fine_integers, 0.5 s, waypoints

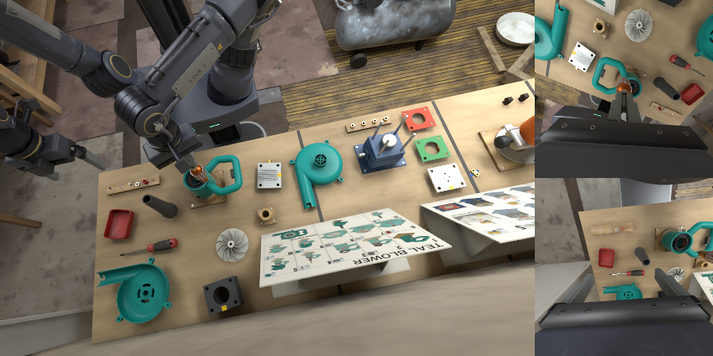R 380 -224 337, 1 -1 -100, 0 100 -1, 110. L 402 38 290, 0 0 -100, 34 -94 0, 7. Base. Camera 714 242 888, -36 -3 -93, 19 98 -10
38010,-22427,33699,49,31347,-86,11000,40152,3769,28955,30918,5434,39,742,0,0,0

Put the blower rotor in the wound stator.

38004,-22427,33697,45,31339,-97,11000,37075,-398,26844,30896,5418,-12,46,19,16,-2
